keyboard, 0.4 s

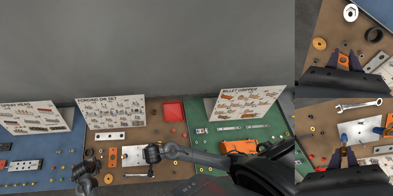R 23 815 -21, 0 100 0, -100 0 -7, 23. L -308 910 -96, 1 100 0, -39 0 92, 33. Base. Head -29 69. Camera 995, 0 93 36, 100 0 0

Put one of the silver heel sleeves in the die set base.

R> a1 r1 s13 x23 L> a10 f7 s2 e3
